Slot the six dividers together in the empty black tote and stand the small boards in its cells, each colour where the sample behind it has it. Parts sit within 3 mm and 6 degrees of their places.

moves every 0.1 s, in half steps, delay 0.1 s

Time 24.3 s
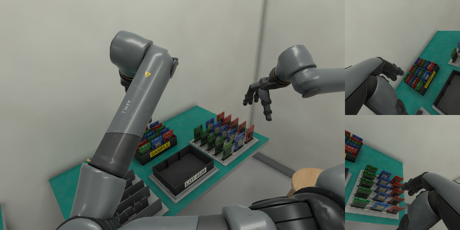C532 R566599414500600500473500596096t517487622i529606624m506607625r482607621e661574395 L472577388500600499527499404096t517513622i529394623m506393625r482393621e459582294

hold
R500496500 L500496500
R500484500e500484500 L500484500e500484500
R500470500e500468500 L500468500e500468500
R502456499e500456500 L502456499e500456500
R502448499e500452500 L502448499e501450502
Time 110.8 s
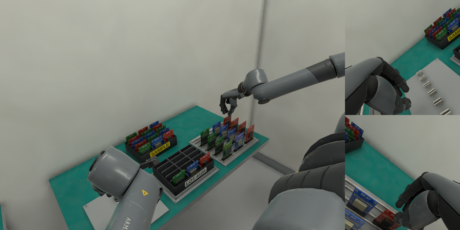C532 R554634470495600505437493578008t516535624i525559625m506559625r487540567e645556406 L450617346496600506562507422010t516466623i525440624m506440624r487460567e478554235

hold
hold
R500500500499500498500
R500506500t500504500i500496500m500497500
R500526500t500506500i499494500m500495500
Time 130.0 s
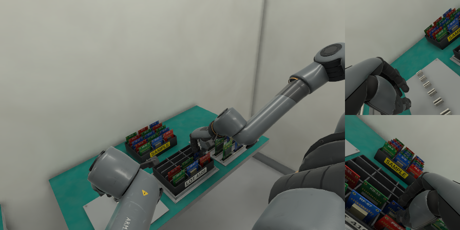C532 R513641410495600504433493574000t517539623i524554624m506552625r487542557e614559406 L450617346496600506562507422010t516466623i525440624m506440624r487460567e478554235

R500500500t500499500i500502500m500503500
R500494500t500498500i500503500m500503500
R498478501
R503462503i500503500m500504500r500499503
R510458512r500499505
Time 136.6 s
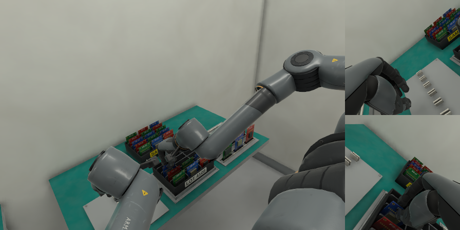C532 R483640395497600504434495575000t516540623i524553625m506553625r487542557e584558391 L450617346496600506562507422010t516466623i525440624m506440624r487460567e478554235

hold
hold
R500500500t501509497i500495498m500496498
R500504500t500501500i500499500m500499500
Rt500499500i500501500m500501500
Rt500499500i500502500m500502500
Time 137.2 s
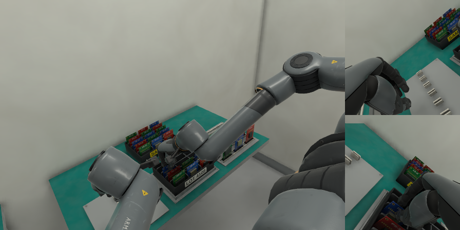C532 R483641395497600504434495575000t516539624i524554625m506553625r487542557e584559391 L450617346496600506562507422010t516466623i525440624m506440624r487460567e478554235

R501500502t500498500i500502500m500503500
R501494502t500498500i500503500m500503500
R500478500t500497500i500503500m500503500
R503464500i500503500m500503500r500499504
R517458512r500498506
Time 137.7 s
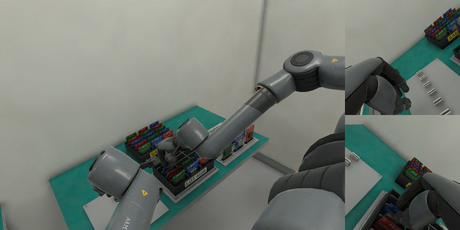C532 R483638395497600504434495575005t516536624i524557625m506557625r487542557e584558391 L450617346496600506562507422010t516466623i525440624m506440624r487460567e478554235

R537460526t501499500r500499507e535466530
R563474544500502500500r500499506e556462539
R584490558r500500504
R592498564500502500500
R596502566e590482537
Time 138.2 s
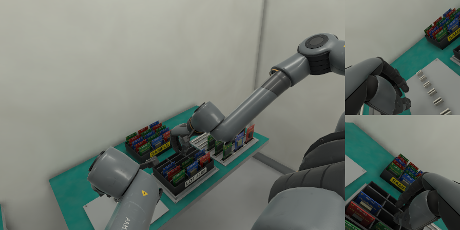C532 R498631405497600504435495576008t517534624i525559625m506559625r487540566e597550400 L450617346496600506562507422010t516466623i525440624m506440624r487460567e478554235

R593500566500502500500e590482530
R592498564e589482523
R591500563e588486515
R592502564500502500500e589488510
R593502563e589488504
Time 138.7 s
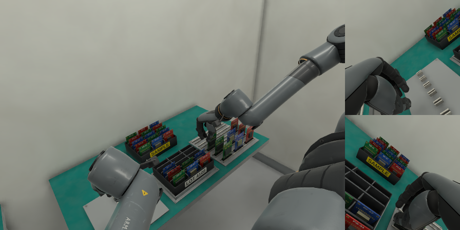C532 R523631422496600504436494577008t517534624i525559625m506559625r487540566e621546407 L450617346496600506562507422010t516466623i525440624m506440624r487460567e478554235

R593498566501502502500e584482498
R593502566
R588506559
R569516546
R544524531502502499500
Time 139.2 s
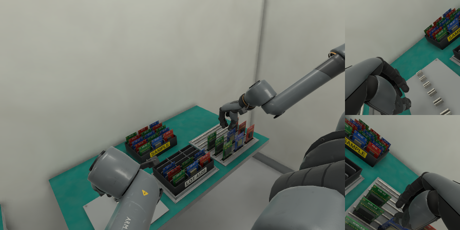C532 R548632439495600505437493577008t517534624i525559625m506559625r487540566e644543407 L450617346496600506562507422010t516466623i525440624m506440624r487460567e478553235

R520520515
hold
R500500500500500500500
R500498500
R500502500t500503500i500496500m500496500
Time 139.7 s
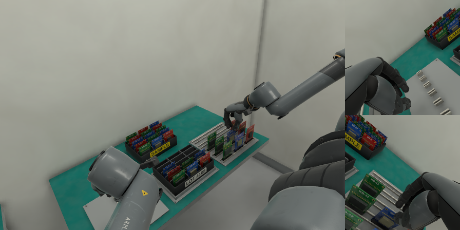C532 R552635442496600506438493578008t517534624i525559625m506559625r487540566e648545406 L450617346496600506562507422010t516466623i525440624m506440624r487460567e478553235

R498524501t500506500i499494500m500494500
R497542500i499494500e491526505
R499534498t500505500i500495500m500495500e491520502
R500514500t500504499i500497499m500498499e496506501
Rt501511496i500494497m500495497r500500498
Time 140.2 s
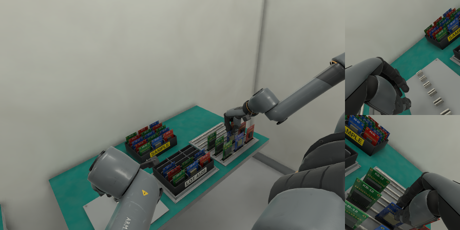C532 R552641442496600506437493578000t517538624i524554626m506553626r487540566e646549406 L450617346495600506562507422010t516466623i525440624m506440624r487460567e478554235

Rt502517493i499491496m500492495r500500497
Rt503519492i499493496
R500496500r500500497
R500476500r500500497
R500448500t502517493i499491496
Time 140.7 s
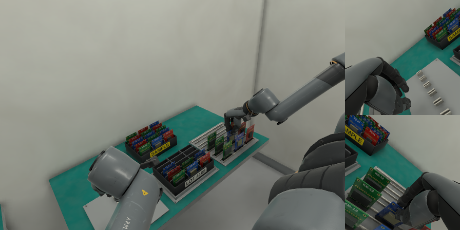C532 R552641442496600505438493578000t517540623i524553625m506553624r487540562e646549406 L450617346496600505562507422010t516466623i525440624m506440624r487460567e478554235

R500420500t502516494i499490496r500500497
R497404497e512434490
R481408487e501438492
R460430473499498498500r500501498e477456498
R436464457e451480507
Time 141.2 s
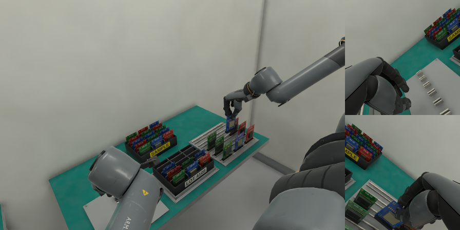C532 R549619440495600506437493578000t517540623i524554625m506553624r487540559e648536404 L451617346496600506562507422010t516466623i525440624m506440624r487460567e478554235

R417486447e429496512
R410500442499500498500r500501499e421502511
R409500440e414504506
R411500439497498500500
R411500439
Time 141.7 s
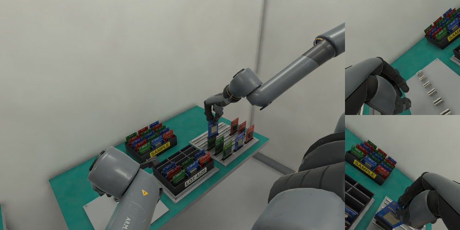C532 R527617425497600504437495577000t517540623i524554625m506553624r487542557e630534407 L450617346496600505562507422010t516466623i525440624m506440624r487460567e478554235

R410498442e411510490
R410500442500498500500e412510485
R412504441e411510477
R417512444499500498500
R440526459
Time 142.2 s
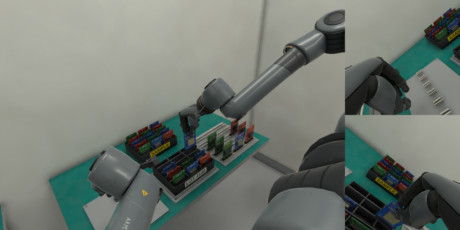C532 R502617410497600503436496576000t517540623i524554625m506553624r487542557e607537403 L450617346496600505562507422010t516466623i525440624m506440624r487460567e478554235

R468538477
R488530492
R500512500 L503498503
hold
hold
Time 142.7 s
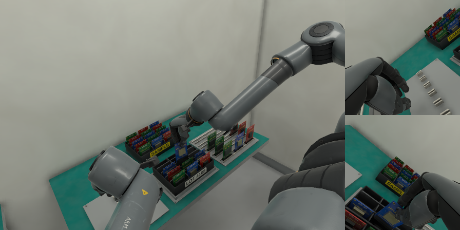C532 R496623405498600503436497577000t517540623i524554625m506553624r487542557e597543400 L450617346496600506562507422010t516466623i525440624m506440624r487460567e478554235

R500508497504494499500 L500500497
R501522494507490496500
R502540496 L500500500
R502552499502498499500e488530495
R502556499e488528495
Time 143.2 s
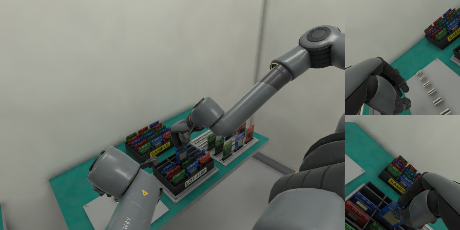C532 R496630405499600506432495573000t517540623i524554625m506553624r487542557e596545400 L450617346496600506562507422010t516466623i525440624m506440624r487460567e478554235

R500550500
R500538500
R502524499
R502512499
hold
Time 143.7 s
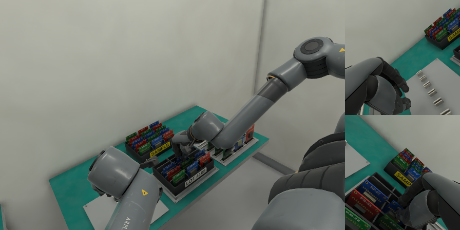C532 R496640404499600506432495573000t517540623i524554625m506553624r487542557e594552398 L450617346496600506562507422010t516466623i525440624m506440624r487460567e478554235

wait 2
R501502502t501508497i500494498m500496498
R501504502t499500500i500499500m500499500
Rt500499500i500501500m500501500
R500500500t500499500i500502500m500502500
Rt500499500i500502500m500503500
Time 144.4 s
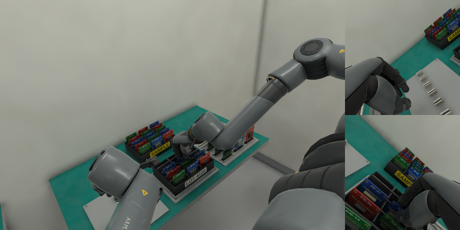C532 R496641405499600506432495573000t516538623i524555625m506554625r487542557e594553398 L450617346496600506562507422010t516466623i525440624m506440624r487460567e478554235

R498494501t500498500i500503500m500503500
R498480501t500497500i500503500m500503500
R503464503i500503500m500503500r500499502
R517458514r500499505
R531458531500502500500r500499505e535462518
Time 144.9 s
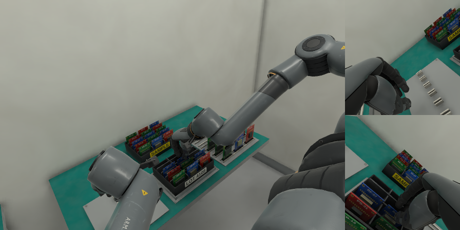C532 R497636405499600506432495573007t516535623i525559625m506558625r487542558e595551399 L450617346496600506562507422010t516466623i525440624m506440624r487460567e478554235

R555474553500504503500i500500499r500499506e557468525
R573490572500504503500r500499505e573480528
R582500580498504501500e579486526
R583500582498504501500r500500502e583492522
R582500580500506503500e581494516
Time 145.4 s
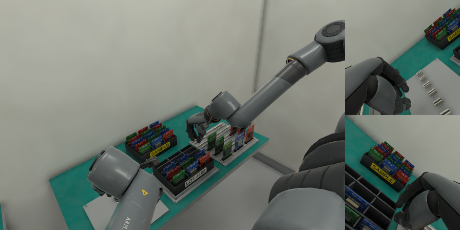C532 R512631420498600506434494575007t516535623i525559624m506559625r487540565e610544405 L450617346496600506562507422010t516466623i525440624m506440624r487460567e478554235

R580506574500506503500e573494510
R560514557500504503500
R537522539
R519520520
hold
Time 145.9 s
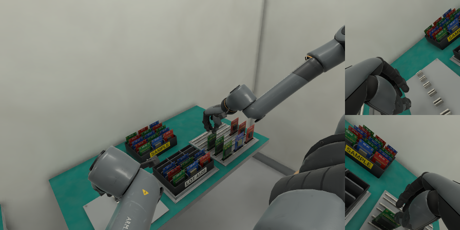C532 R530634437495600506437493578007t516535623i525559624m506559625r487540566e627545408 L450617346495600506562507422010t516466623i525440624m506440624r487460567e478555235

hold
hold
hold
hold
R500524500t500504500i500496500m500495500
R498544501
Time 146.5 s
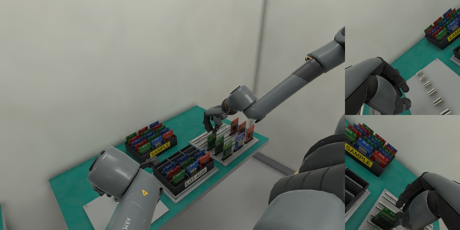C532 R530635438496600506437493578007t516535623i525559624m506559625r487540566e627545408 L450617346496600506562507422010t516466623i525440624m506440624r487460567e478554235

R500536500t500504500i500496500m500495500
R500514500t500504500i500496500m500496500
Rt500499500i500496500m500499500
Rt501506498i500498499m500497498
Rt502513495i500496498m500494496r500500497
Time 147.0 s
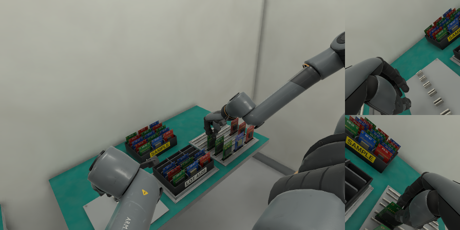C532 R530641438496600506437493578000t516538624i524554625m506554625r487540566e626550408 L450617346496600506562507422010t516466623i525440624m506440624r487460567e478554235

R498496501t503519492i500494496m500492495
R500476500t502517493r500500497e500474500
R500448500i499493497m500491496r500500497
R500420500r500500497
R499406498t502515494r500500497
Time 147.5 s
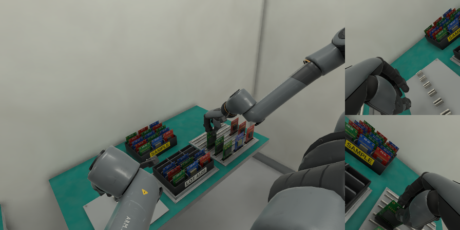C532 R530636438495600506437493578000t517541623i524555624m506553624r487540563e626546408 L450617346496600505562507422010t516466623i525440624m506440624r487460567e478554235

R487410485499498498500i499491497m500492496r500500497e504438492
R470428467e484446490
R448458447499498498500e460470492
R433486431499496498500r500501498e442492493
R426506423497496497500e431506492
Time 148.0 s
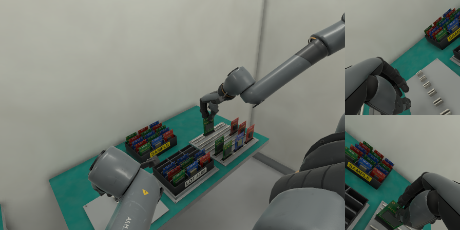C532 R524616431496600505436493577000t517541623i524554624m506553624r487540559e625533406 L451617346495600506562507422010t516466623i525440624m506440624r487460567e478554235

R433514428499496498500e433514491
R452528449r500502499e447522492
R474540472498498501500
R491528489
R500510497
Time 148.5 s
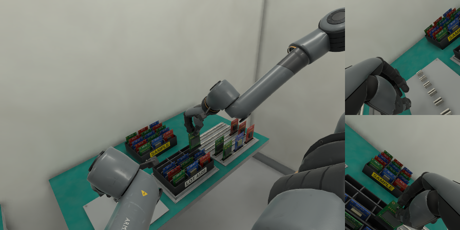C532 R509622416497600503434495575000t517541623i524554624m506553624r486543556e609537404 L450617346496600506562507422010t516466623i525440624m506440624r487460567e478554235

R501500502500500500500
hold
hold
R500510497501494502500
R505524496503490503500
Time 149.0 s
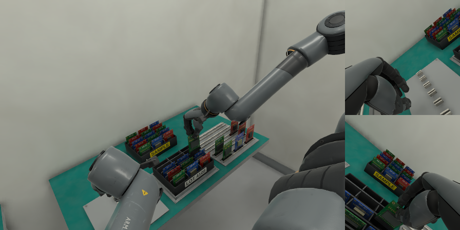C532 R509623415497600503434496575000t517541623i524554624m506553624r486543556e609538404 L450617346496600506562507422010t516466623i525440624m506440624r487460567e478554235

R506540498
R503552500
R499554498e493536501
R499550498e490532500
R500538500e492524499
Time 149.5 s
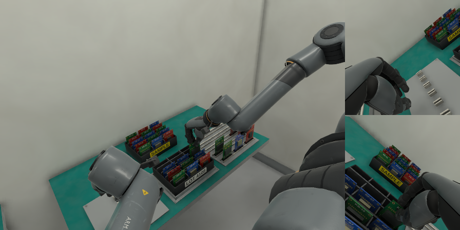C532 R509633415495600504431494572000t517541623i524554624m506553624r486543556e609546405 L450617346496600506562507422010t516466623i525440624m506440624r487460567e478554235

R502526499
hold
hold
hold
R500500500
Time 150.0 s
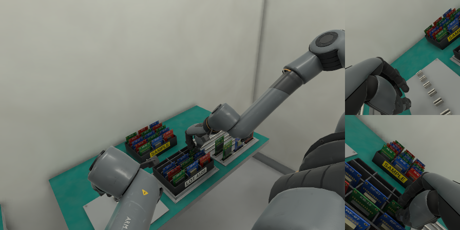C532 R509640415495600504431494572000t517541623i524554624m506553624r486543556e608550405 L450617346496600506562507422010t516466623i525440624m506440624r487460567e478554235

Rt501512496i499493497m500494497
R500504500t500504499i500498499m500498499
R500506500t500499500i500501500m500501500
Ri500502500
Rt500499500i500502500m500502500
R500500500t500498500i500502500m500503500
R500494500i500502500
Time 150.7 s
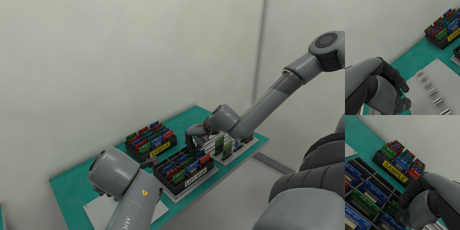C532 R509641415495600504431494572000t516539623i524556624m506554625r486543556e608550405 L450617346496600506562507422010t516466623i525440624m506440624r487460567e478554235

R498478501m500502500
R503464503t500498500m500503500r500499505
R514458514i500501500
R531462529500502500500r500499505e532464507
R556474552t501499500r500499505e553470511
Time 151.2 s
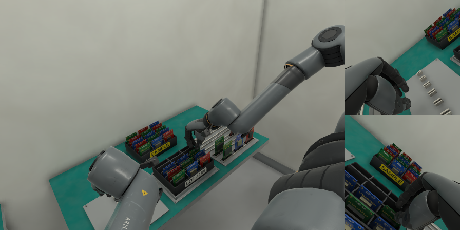C532 R510635416495600504431494572006t516536623i525558624m506559624r487542560e610546405 L450617346496600506562507422010t516466623i525440624m506440624r487460567e478554235

R575488568500504500500r500499505e566478510
R582498575500504500500r500499504e572486508
R582500577500504500500e569490505
R580500574500504500500e567492502
R581502576500504500500e561492499
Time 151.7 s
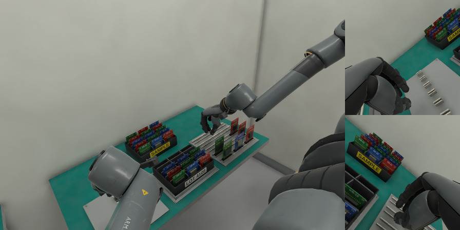C532 R529631433495600504433493574007t517535623i525559624m506559625r487541566e627541408 L450617346496600506562507422010t516466623i525440624m506440624r487460567e478554235

R582500577500504500500e559492496
R581500576502504499500e552492494
R582500575502504499500e546494493
R577502571500504500500e540496492
R559514555500504500500e527506495
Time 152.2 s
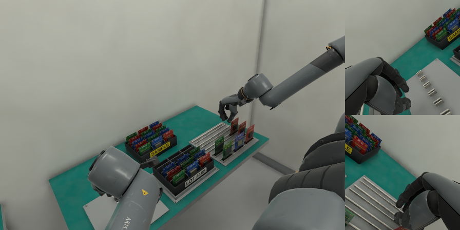C532 R551631454496600505436493576007t517535623i525559624m506559625r487540566e642539406 L450617346496600506562507422010t516466623i525440624m506440624r487460567e478554235

R538524536e513518500
R520518517e506512501
Re498506501
R500500500
hold
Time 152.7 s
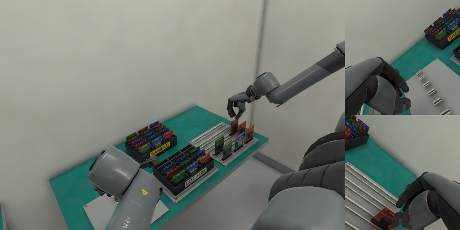C532 R560635462496600505437493577007t517535623i525559624m506559625r487540566e646541406 L450617346496600505562507422010t516466623i525440624m506440624r487460567e478554235

hold
hold
R500524500t500503500i500496500m500495500
R499546498
R499538498t500503500i500496500m500495500
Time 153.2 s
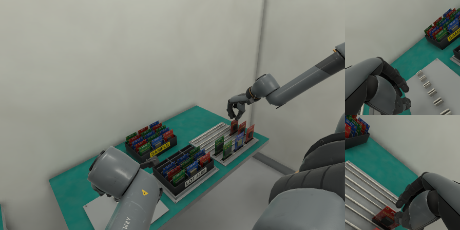C532 R561638462496600505437493578004t517536623i524557624m506557625r487540566e646542406 L450617346496600506562507422010t516466623i525440624m506440624r487460567e478554235

R500514500t500503500i500496500m500495500
Rt500503500i500496500
R502500499t500502499i500499499m500499499
Rt501510496i500497498m500496497r500500498
R501498502t502516493i500494497m500493495r500500497
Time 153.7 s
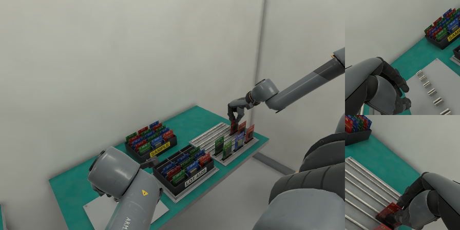C532 R560641462496600505437493577000t517538623i524553624m506553625r487540566e645546406 L450617346496600506562507422010t516466623i525440624m506440624r487460567e478554235

R498476501t502516494
R500448500i499493497m500492496r500500497
R500418500r500500497e505430491
R499402496i499492497e504418486
R482408484r500500497e496426485
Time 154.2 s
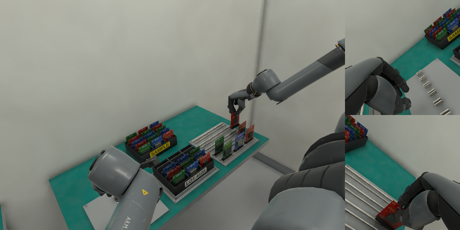C532 R560629462495600506437493577000t517540622i524554624m506552624r487541562e646539405 L450617346496600505562507422010t516466623i525440624m506440624r487460567e478554235

R463430471
R439460454
R422486440499498498500r500501498
R414500434e445502509
R412502435500498500500e437504508
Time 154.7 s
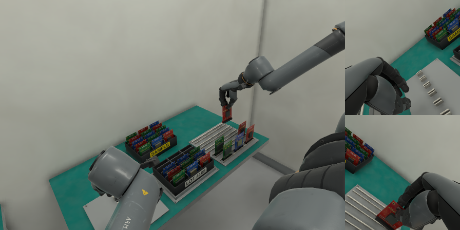C532 R546616451496600505437494577000t517540622i524554624m506552624r487541558e641527404 L450617346496600506562507422010t516466623i525440624m506440624r487460567e478554235

R411500433r500501499e434502505
R414500434500498500500e432504502
R414498434e428504497
R414500434500498500500e427506493
R414500434e424508490
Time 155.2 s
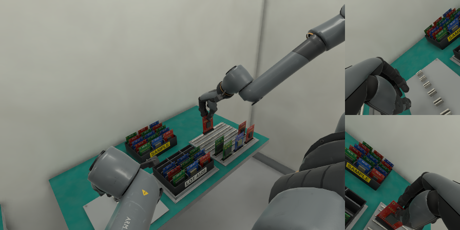C532 R522616433496600505435494576000t517540622i524554624m506552624r487542557e623528405 L450617346495600506562507422010t516466623i525440624m506440624r487460567e478554235

R416500432500498500500e423510486
R416498432e424508480
R415500435500498500500e423514476
R414498434e423514470
R414500434500498500500e424516464
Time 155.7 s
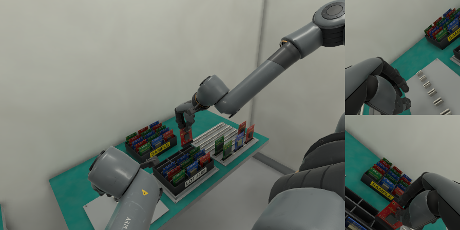C532 R499616416496600504434494575000t517540622i524554624m506552624r486542557e602531400 L450617346495600506562507422010t516466623i525440624m506440624r487460567e478554235

R415504435e424520459
R421512438500498500500e427530456
R443528453e445536465
R468540474e465534477
R489530493500498503500
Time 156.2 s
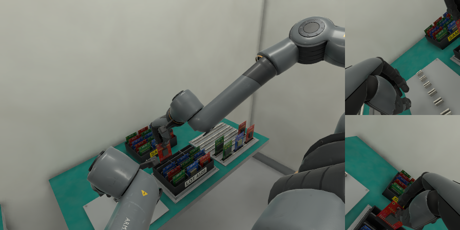C532 R479621401497600504433495574000t517540622i524554624m506552624r487542557e583538390 L450617346496600506562507422010t516466623i525440624m506440624r487460567e478554235

hold
hold
hold
R500510497498498501500
R502524496498494501500
